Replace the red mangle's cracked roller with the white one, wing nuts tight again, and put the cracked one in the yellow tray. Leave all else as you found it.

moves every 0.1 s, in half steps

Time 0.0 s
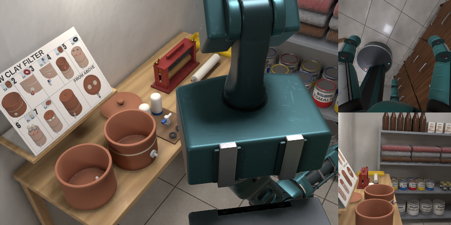C543 R599773451508599510579500439148t500416653i573542653m427542653e553718398

hold
R483496498502498501500t500506500i495497500m505497500
R455492496504494500500t500512500i490494500m510494500
R424488493506490501500i490494500m510494500
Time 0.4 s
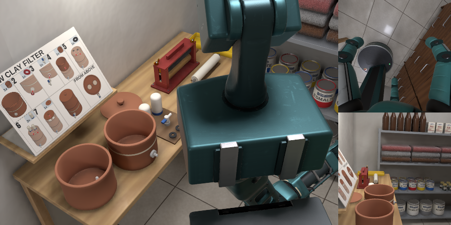C543 R595772450508599512580501440140t500422653i568539653m432539653e550719396

R401486489511486501500t500509500i491495500m509495500
R389484487512482502500t500506500i491495500m509495500
R384482486512478502500t500505500i491495500m509495500
R388482488511476504500t500505500i491495500m509495500
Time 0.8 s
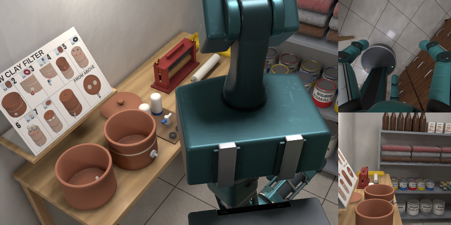C543 R573768448505598521587506451116t500432653i556533653m444533653e535725387

R388484488511474504500t500507500i491495500m509495500
R388484488511472504500t500508500i491495500m509495500
R389482487511470504500t500508500i496498500m503498500
R388482488510470503500t500508500i496498500m504498500
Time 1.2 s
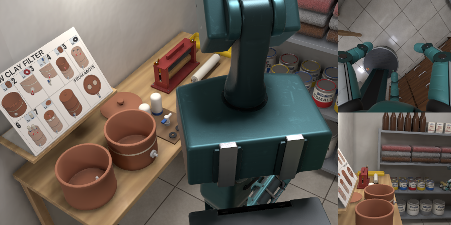C543 R547764445497595530595511472095t500442653i547527653m453527653e522727378

R388482488510470503500t500501500i499500500m501500500
R388482488509470505500t500503500i489494499m511494499
R389482487509468505500t500499500i499499500m501499500
R388484488507468504500t500504500
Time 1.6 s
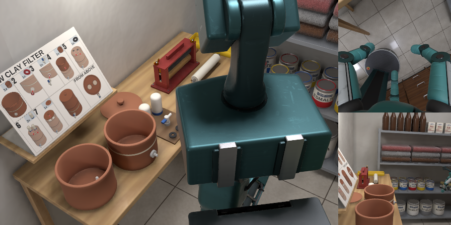C543 R526761443490594533599513492084t500444653i541524652m459524652e516726368

R389484489507470504500
R388482491506470506500
R388482491503470506500
R388482491503470506500
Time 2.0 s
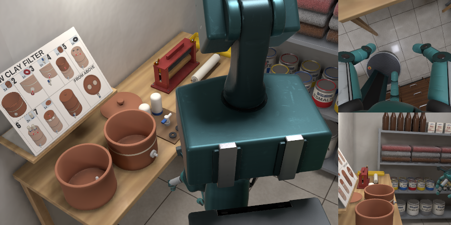C543 R499757441480592533597516516088t500447653i545526653m455526653e518725362

R388482491502472505500
R388482491502474505500
R386482492502476505500
R386482492499478506500
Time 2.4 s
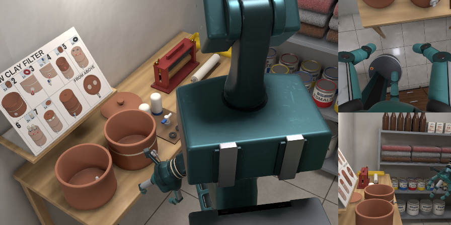C543 R476753438472591530592518534088t500447653i545526653m455526653e523726366

R387482493497480505500
R404484493497484505500
R423488494498490504500
R453492499498494504500
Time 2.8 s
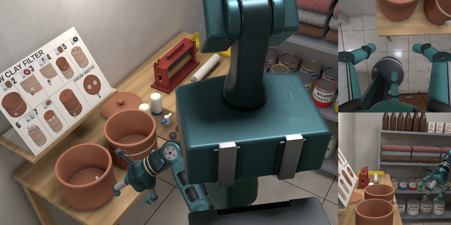C543 R457750436467591525588520542088t500447653i545526653m455526653e522727375

R479496500
hold
hold
hold
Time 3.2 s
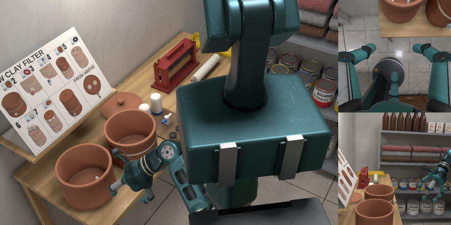C543 R456750436466591525588521543088t500447653i545526653m455526653e521727377

hold
hold
R501502503
hold
hold
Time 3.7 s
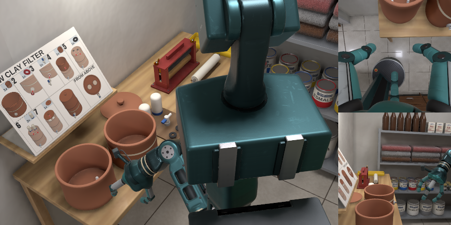C543 R456750437466591525588521543088t500447653i545526653m455526653e521727377

hold
hold
B505500496
B513500489
B522500480
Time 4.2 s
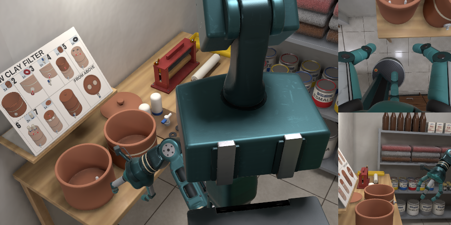C543 R457750440467591526589521541088t500447653i545526653m455526653e521727379

B530499472
B539499465
B546498460
R503500504 B553498454
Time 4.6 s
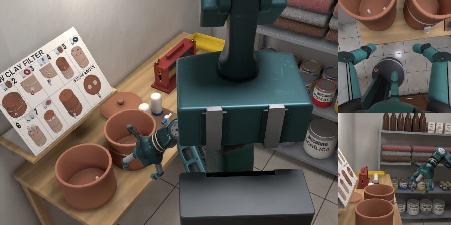C543 R466750464470591529592521532088t500447653i545526653m455526653e522727394

B558497449
B564497444
B568496441
R503500504500502500500 B571496438
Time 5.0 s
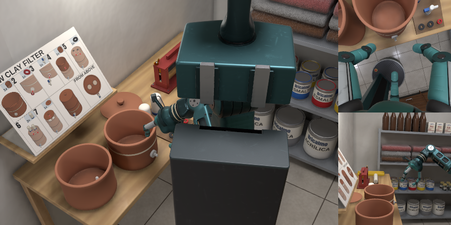C543 R484750499475591533596521516088t500447653i545526653m455526653e528727420

B573496436
B574496436
B574495435
B572495436
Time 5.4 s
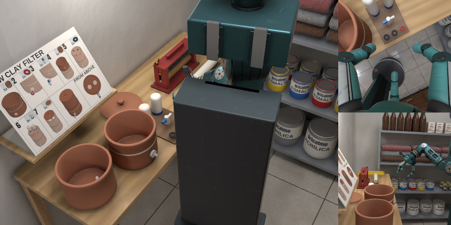C543 R512750535482591538598521497088t500447653i545526653m455526653e539727448

B570496440
B566496445
B562497447
B557497451
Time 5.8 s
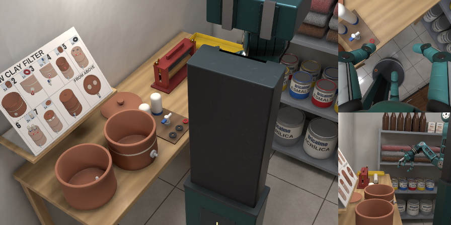C543 R540750561488591540596521481088t500447653i545526653m455526653e554727472

B550498457
B543498462
B535498469
B527499476
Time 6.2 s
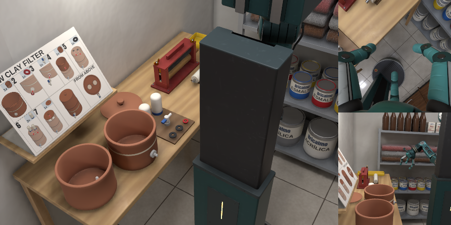C543 R562750576492591541593521471088t500447653i545526653m455526653e566727486

B519499486
R495498497 B510499493
B505499499
B508499506
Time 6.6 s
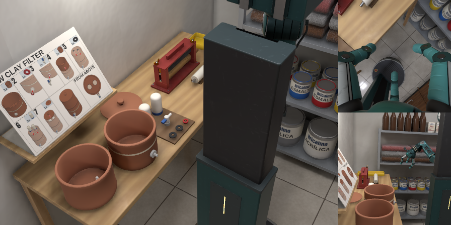C543 R565750579493591541593521469088t500447653i545526653m455526653e570727490

B516499515
R502502501500498500500 B526500525
R505504507 B535500535
B543501543
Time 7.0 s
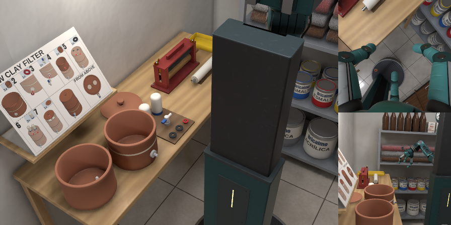C543 R565750588490591541595521476088t500447653i545526653m455526653e575727498

B550502550
B556503557
R497500501 B562504561
B566504565
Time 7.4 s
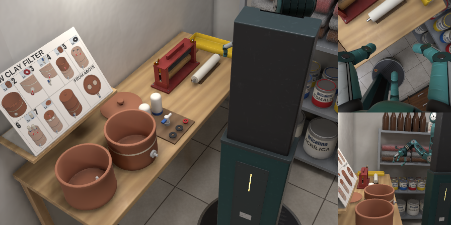C543 R562750604485591539597521489088t500447653i545526653m455526653e584727519

B570505567
B572505569
B574506570
B574506569
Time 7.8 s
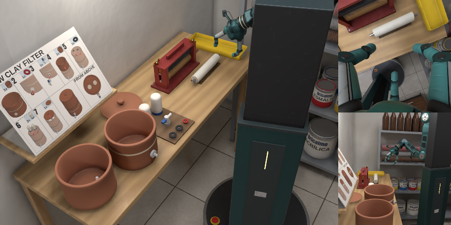C543 R552750630477591535597521511088t500447653i545526653m455526653e592727548

R496500498 B574506567
B571505563
B568505560
B565505557
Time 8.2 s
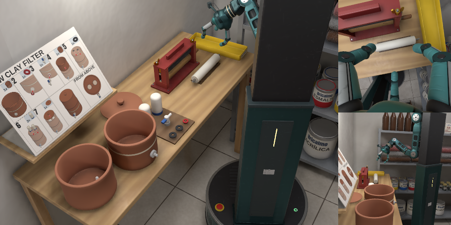C543 R539750651471591530594521529088t500447653i545526653m455526653e593727578

B560504552
B553503545
B546503539
B538502533
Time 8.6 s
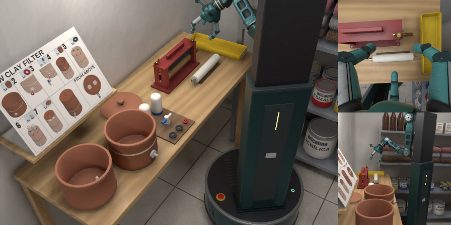C543 R528750664467591526589521540088t500447653i545526653m455526653e591727601

B530502526
R502498496 B522502518
B514501511
hold
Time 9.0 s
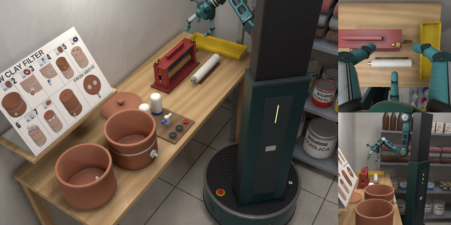C543 R522750670466591524587521545088t500447653i545526653m455526653e589727611

hold
R502498496
hold
hold
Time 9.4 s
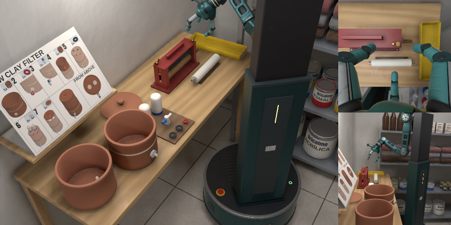C543 R523750669466591524587521545088t500447653i545526653m455526653e589727611

hold
hold
hold
hold
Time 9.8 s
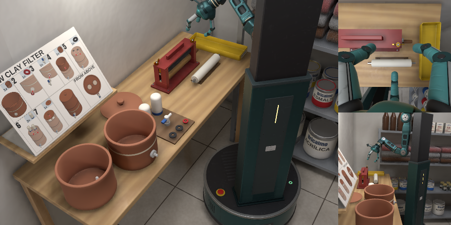C543 R522750669466591524587521545088t500447653i545526653m455526653e589727611

R501502498
R500514500e500514500
R499530502e500532500
R499542502e499544502
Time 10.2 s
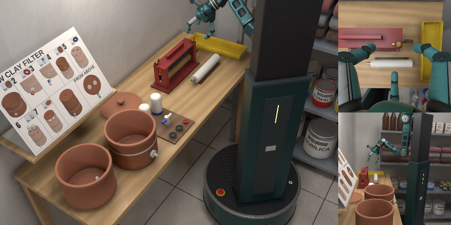C543 R522754669466591524587521545088t500447653i545526653m455526653e589729611

R500542500e499546502
R500534500e500536500
R500516500e500518500
R500504500
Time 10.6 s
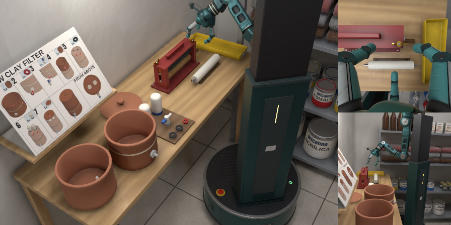C543 R522760669466591524587521545088t500447653i545526653m455526653e588737611

hold
hold
hold
R509502512495500493500
R520506527490500485500
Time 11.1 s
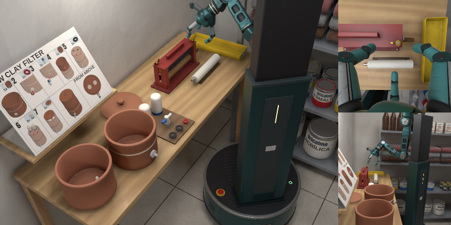C543 R524760671469592522587519545088t500447653i545526653m455526653e588736612

R530510541485500478500
R534514551482500474500
R536514552479500472500
R532516545480500473500
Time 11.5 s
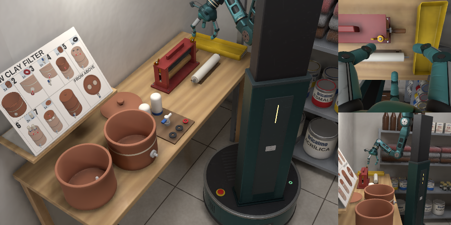C543 R531763680486599509590509543088t500447653i545526653m455526653e582735626

R522524530486500476500
R508532514489500483500
R501534503490500485500
R496530503492500489500
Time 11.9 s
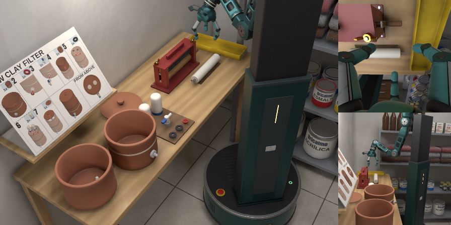C543 R533769683498600501590501543088t500447653i545526653m455526653e578733633

R499518511497502494500
R497506521
R486500529
R472500526
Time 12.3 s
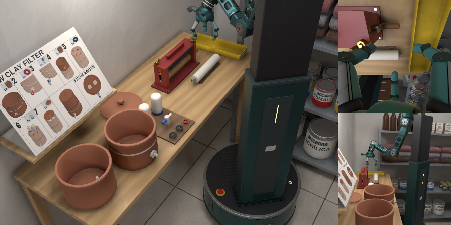C543 R532771687500600500591500542087t500448653i545526653m455526653e576732637

R463498514
R461500497500500500500
R466500479
R477500467t500497500
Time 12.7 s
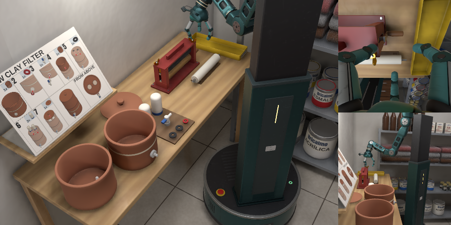C543 R525771686500600500591500542086t500450653i545526653m455526653e573730639

R494500460t500497500
R510500462t500497499
R525500468t500497499
R535500478
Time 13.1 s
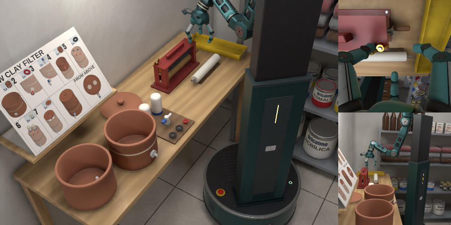C543 R526771680500600500591500542089t500446652i545526653m455526653e575732633

R540500494
R540500511t500502500
R528498527t500504500
R516500536
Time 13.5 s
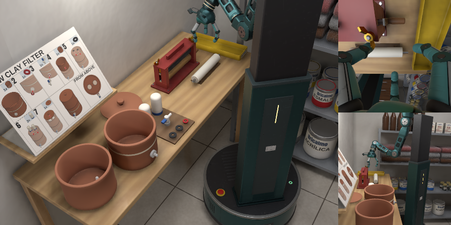C543 R533771681500600500591500542090t500443652i545526653m455526653e578733632

R500500541t500506501
R486500538t500506501
R471498528
R463498514t500502500
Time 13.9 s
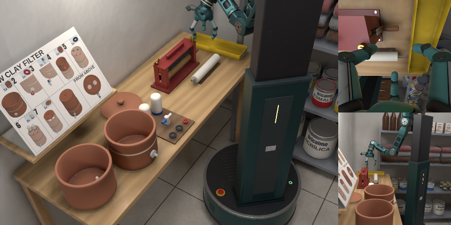C543 R530771688500600500591500542085t500451653i545526653m455526653e575731638

R461500497
R464500482t500498500
R476500469t500496500
R490500460t500495500
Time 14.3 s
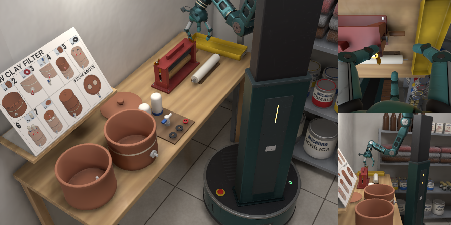C543 R525770686500600500591500542084t500453652i545526653m455526653e573730638

R506500460t500494500
R523500462t500495500
R535500474
R541500488
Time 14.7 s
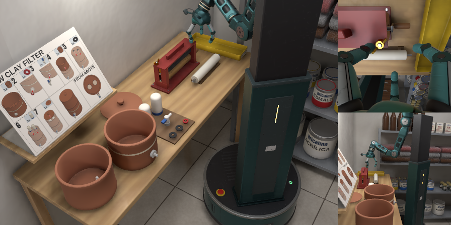C543 R528770679500600500591500542090t500444652i545526653m455526653e576733632

R539500508
R532500525t500503500
R519500536t500504500
R505500541t500505500
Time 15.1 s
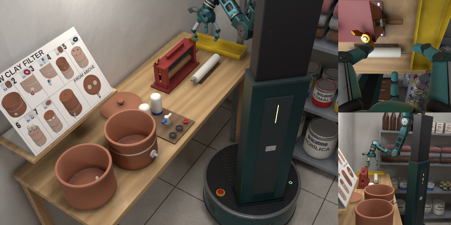C543 R534770683500600500591500542090t500444652i545526653m455526653e577733633

R486500538t500506500
R474498531t500505500
R464498516t500503500
R461500501
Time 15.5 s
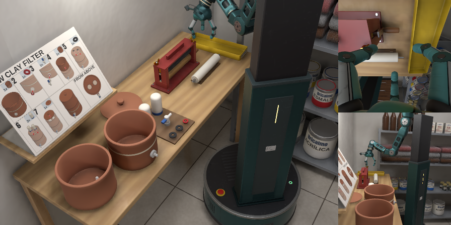C543 R529770688500600500591500542085t500452652i545526653m455526653e574730639

R464500482t500498500
R473500469
R487500461t500495500
R502500460t500494500
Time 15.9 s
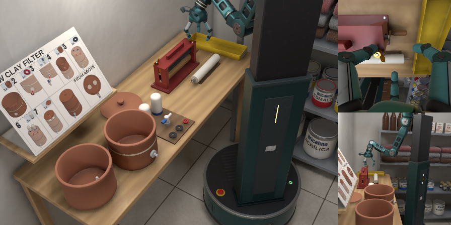C543 R524770683500600500591500542086t500450652i545526653m455526653e573731637

R520500463t500495500
R534500471t500496500
R541500488
R539500503t500501500
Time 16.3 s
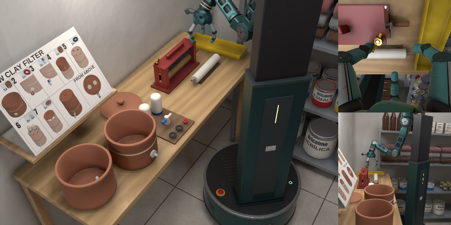C543 R530770679500600500591500542090t500443652i545526653m455526653e577733632

R527500513t500503501
R513500514t500505501
R500500509t500506500
R496500503t500506500
